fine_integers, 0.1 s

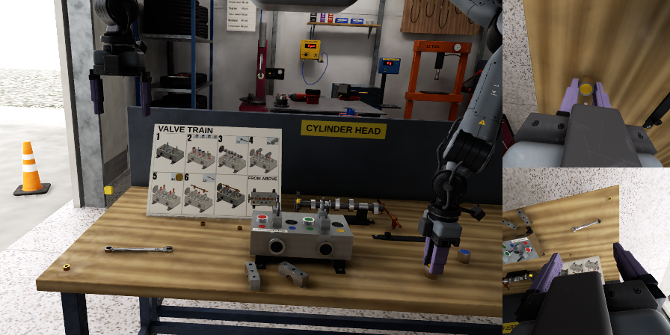R 294 -397 369, 0 0 -100, 0 -100 0, 94. L 290 337 33, 0 0 -100, -100 -1 0, 29. Base. Camera 1118 -81 495, -96 -3 -28, -5 100 4
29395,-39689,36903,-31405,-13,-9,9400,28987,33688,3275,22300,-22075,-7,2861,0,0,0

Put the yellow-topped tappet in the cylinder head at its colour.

29393,-39691,36905,-31406,-14,-8,9400,28987,33587,3575,22310,-22079,-8,0,-11,-5,2
